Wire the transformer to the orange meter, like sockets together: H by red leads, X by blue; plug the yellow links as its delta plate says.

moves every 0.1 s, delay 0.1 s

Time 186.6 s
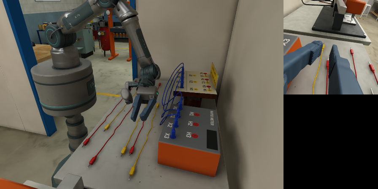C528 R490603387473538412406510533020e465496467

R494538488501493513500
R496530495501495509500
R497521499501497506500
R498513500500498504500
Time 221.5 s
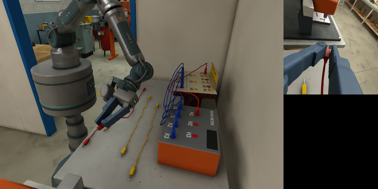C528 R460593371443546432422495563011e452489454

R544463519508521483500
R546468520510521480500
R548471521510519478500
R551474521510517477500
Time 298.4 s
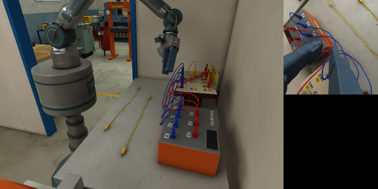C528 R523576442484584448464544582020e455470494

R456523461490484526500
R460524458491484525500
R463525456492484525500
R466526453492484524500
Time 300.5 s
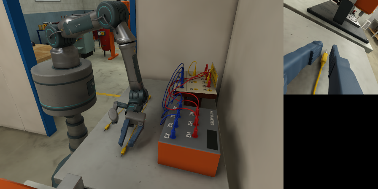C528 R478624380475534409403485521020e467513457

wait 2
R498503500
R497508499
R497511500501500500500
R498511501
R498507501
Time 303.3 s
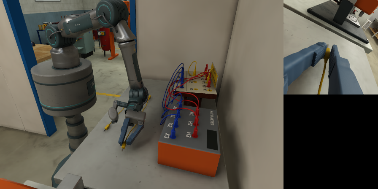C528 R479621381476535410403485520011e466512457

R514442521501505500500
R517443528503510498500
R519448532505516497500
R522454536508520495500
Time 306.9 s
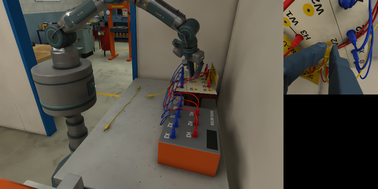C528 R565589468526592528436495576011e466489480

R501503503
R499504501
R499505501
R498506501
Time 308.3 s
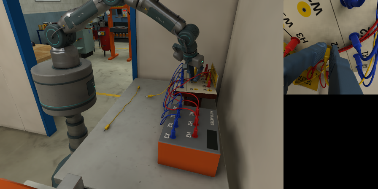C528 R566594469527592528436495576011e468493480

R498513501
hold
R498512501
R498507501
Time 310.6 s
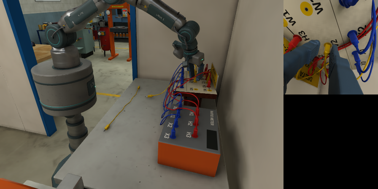C528 R566589469526592528436495577026e467489480

R486454494502506504500
R478464499502509507500
R469482508502511508500
R459498518502513510500
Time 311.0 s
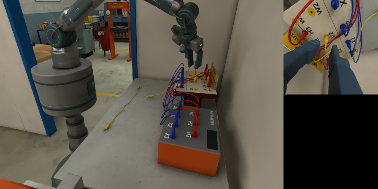C528 R560572466524593528442491581026e460480480

R451505525502515511500
R448509529502517513500
R448512530502519514500
R451517530501519514500
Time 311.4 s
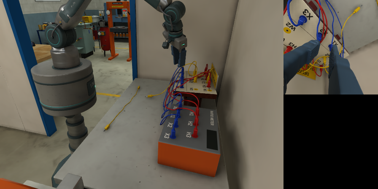C528 R542573475516595527463481591026e451468486

R455523529501519514500
R460531527500519513500
R466540524499518513500
R472547520499517513500
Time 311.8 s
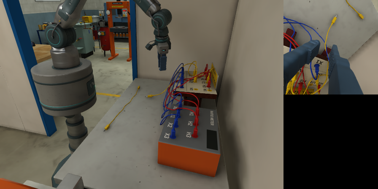C528 R524583487505597526494475597026e447463491

R479552515499516512500
R485551510498515510500
R490546507498512507500
R494537504498508504500
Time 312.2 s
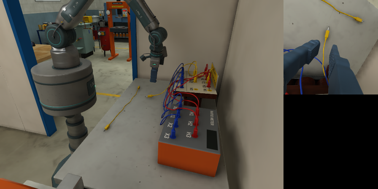C528 R516602493496597524518477596026e456471493

R497527502499504502500
R498518501
R499511500
R499506500500500500500
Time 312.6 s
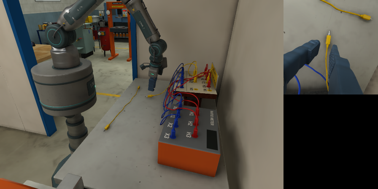C528 R514617495492597523529480593026e463479492

hold
hold
hold
R499491501501500499500
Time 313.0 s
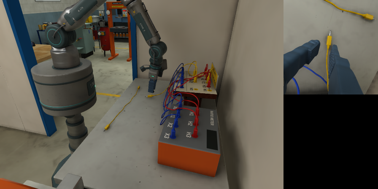C528 R514619495492597523529480593026e464480492

R499483501501499498500
R499476503502498496500
R498477505503498495500
R497492509504498495500
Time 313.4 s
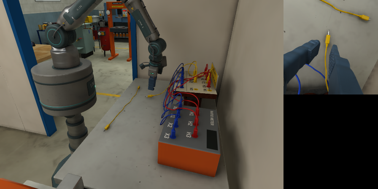C528 R514614495494597525528478594026e460476492

R496511512504497494500
R497525511503497494500
R498529506501498493500
R498526503501498495500
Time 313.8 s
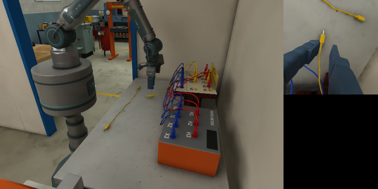C528 R513615499500596529523472593026e460476492

R498519501500499496500
R499512500
R499507501500500499500
R499503501
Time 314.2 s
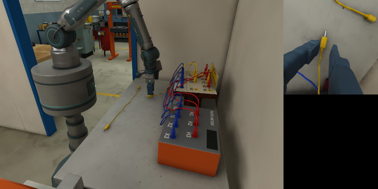C528 R513625499506595530519470593026e464481491

hold
hold
R499505500
R499512500
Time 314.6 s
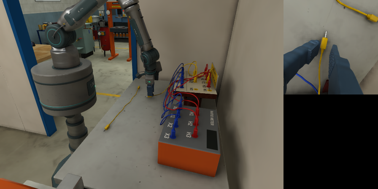C528 R513627499506595530518469593026e464482491

R498516500
R498514500500499500500
R499510500
R499506500
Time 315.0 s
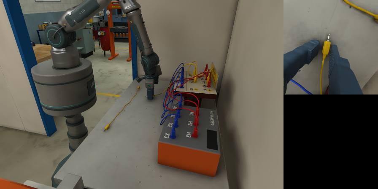C528 R513633499506595530518469593026e467486490

R499503501
hold
R499503502
hold
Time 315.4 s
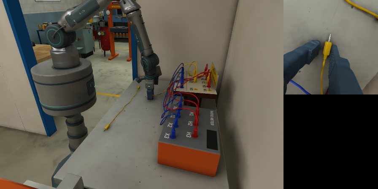C528 R513633499506595529518470594025e468487490

R499503502501500500475
hold
hold
hold
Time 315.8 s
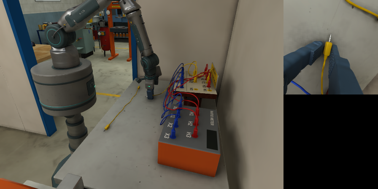C528 R513634499506595529518470594013e468487490

hold
hold
hold
hold
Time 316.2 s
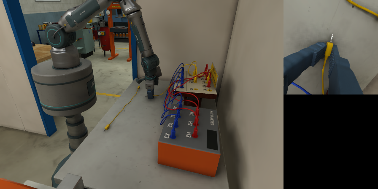C528 R513634499506595530518469594012e468487490

R499492499500495500500
R499484496500488500500
R499481490500474499500
R498483486500461500500
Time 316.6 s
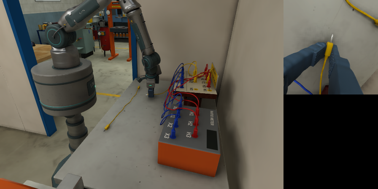C528 R513630498502595531507469595012e467486489

R498489482500455500500
R498494480500454501500
R497500479500453500500
R497504479500454500500
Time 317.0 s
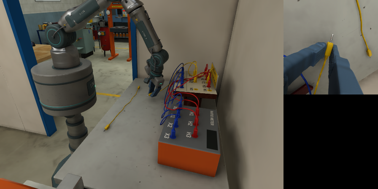C528 R512627490484595526448469580012e468488488

R497508482500461500500
R498511486499470500500
R498512491499482500500
R498510496499491500500
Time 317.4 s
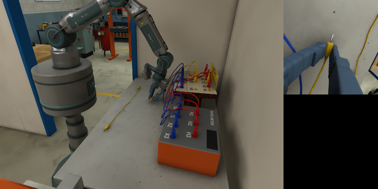C528 R511631483473595515416469544012e471494488

R499505499
hold
R499499501
hold
hold
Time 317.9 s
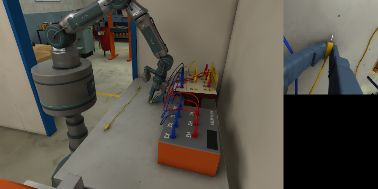C528 R511633482472595513414470540012e473496488

hold
R499499501500500500524
hold
hold
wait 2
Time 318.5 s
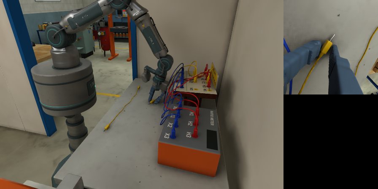C528 R510633483472595513414469540027e473496488

hold
R502503499500500500500
hold
R500499500
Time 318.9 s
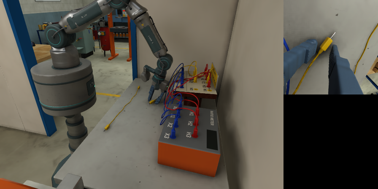C528 R510632483472595513414470540032e473496488

R499494499499499502500
R495488499496497506500
R487480501491494512500
R481474502485492516500
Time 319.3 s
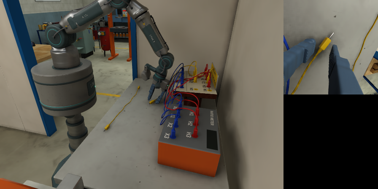C528 R509630482467594509414466539036e472495489

R479473503479491518500
R482474503474490517500
R488475505472490514500
R497479504471490511500
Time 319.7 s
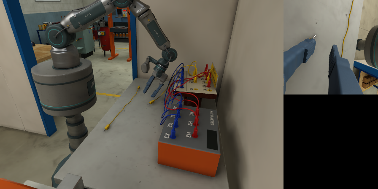C528 R502619483447581477419458540036e474494501

R507486502472490507500
R514496497471490504500
R518504492470489501500
R517510489472489499500
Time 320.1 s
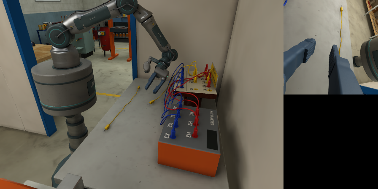C528 R505615484445563445417466544036e478503516

R515513490475490497500
R510514492482492496500
R506514494489495497500
R503511496495497499500
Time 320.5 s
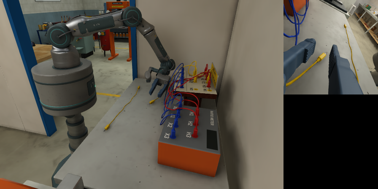C528 R512621480455539419411484542036e483519524

R500509498
R499505500
hold
hold
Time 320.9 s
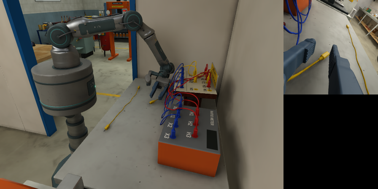C528 R512624480457536418410486541036e483525525

hold
R499499499
hold
R499499498
R499499498
R499499498
hold
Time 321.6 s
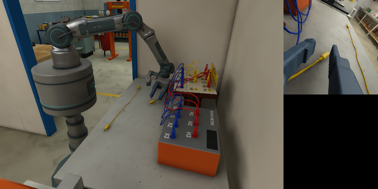C528 R512624479457537418410486541036e484525524

hold
R496500499501501496497
R493501498502502493500
R493501497502503491500
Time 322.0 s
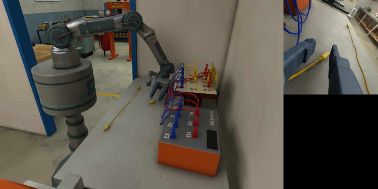C528 R512625479457538418410487541036e483524524

R493502498502503491500
R494503498502504490500
R494503498501504490500
R496504498501503491500
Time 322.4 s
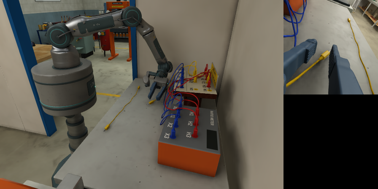C528 R509626478459545421411498545033e483518523

R496506499502502492500
R497506500502502493500
R498505500501502495500
R499505500
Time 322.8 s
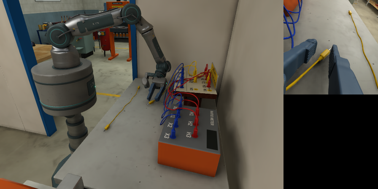C528 R508628478462551423413507548033e482515522

R499505500
R499504500
R500502500500500499500
hold
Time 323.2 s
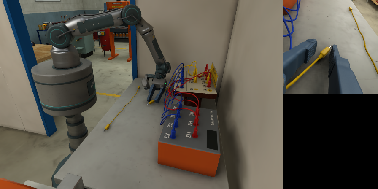C528 R508631478462552424413509549033e482517522

R499500499
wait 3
R499501499
hold
hold
R497501497
R497501496
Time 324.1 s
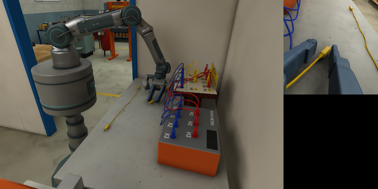C528 R509631478462552423414510549033e482517522

R496501495
hold
hold
hold
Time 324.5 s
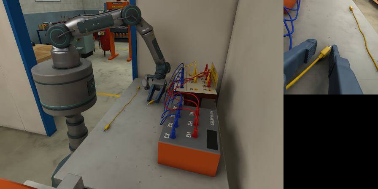C528 R508631478462552423414510549033e482517521

R498501497500500500467
hold
hold
hold
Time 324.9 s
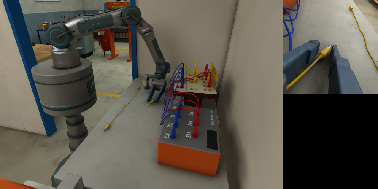C528 R508631477462552424414510549017e482517521

hold
hold
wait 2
R497492497
R496482496
